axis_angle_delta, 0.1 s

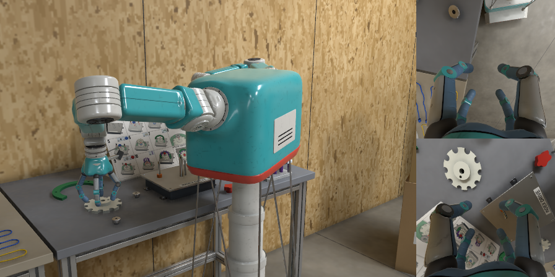R 329 -274 1043, 0 0 -100, 31 95 0, 66, tips 0 -40 123, 39 0 123, 0 39 123, -39 0 123. L 281 400 1003, -1 0 -100, -79 -61 1, 59, tips 0 37 123, 37 0 123, 0 -36 123, -36 0 123. Base. Camera -584 1292 1494, 48 -84 -25, -87 -49 0

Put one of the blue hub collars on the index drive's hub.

right position: 0.0 0.0 0.0; gripper: 6.6; thumb: 0.0 -0.1 0.0; index: 0.0 0.0 0.0; middle: 0.0 0.0 0.0; ring: 0.0 0.0 0.0
left position: 0.0 0.0 0.0; gripper: 5.9; thumb: 0.0 0.0 0.0; index: 0.0 0.0 0.0; middle: 0.0 0.0 0.0; ring: 0.0 0.0 0.0
base: 0.0 0.5 -7.1
